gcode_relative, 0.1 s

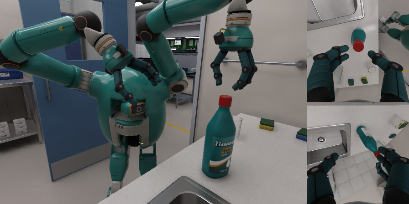R 430 93 1192, 10 68 -73, -77 52 37, 96, tips 0 -57 146, 12 56 146, -12 56 146. L 422 335 1218, -1 0 -100, -85 -52 0, 46, tips 0 33 145, 12 -30 146, -12 -30 146. Camera 905 120 1299, -96 0 -29, -1 100 2

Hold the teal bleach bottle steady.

T1 G91 G1 X7.0 Y4.7 Z-7.8 A2.6 B-1.7 C3.0 S97.0
T2 G91 G1 X0.3 Y-0.2 Z-0.2 A0.0 B0.0 C-3.6 S51.5
